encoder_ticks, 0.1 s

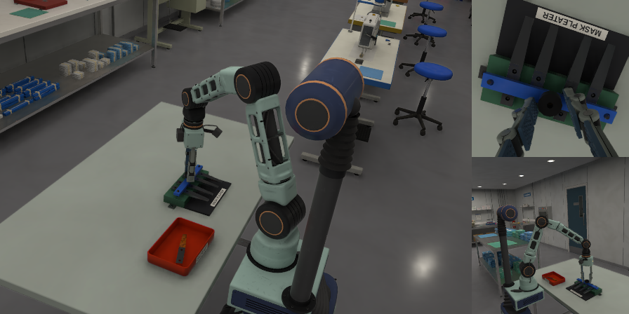R joints 14 17 -22 109 7 55 -72, 401 -234 935, 0 -1 -100, -54 84 0, 40. Torso joints 280. Base. Camera -122 1035 1828, 24 -83 -51, -93 -34 12
2202,2246,1801,3292,2131,2670,1233,40,280,0,0,2048

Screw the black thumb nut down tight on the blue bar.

2255,2240,1863,3292,2108,2666,923,40,280,0,0,2048
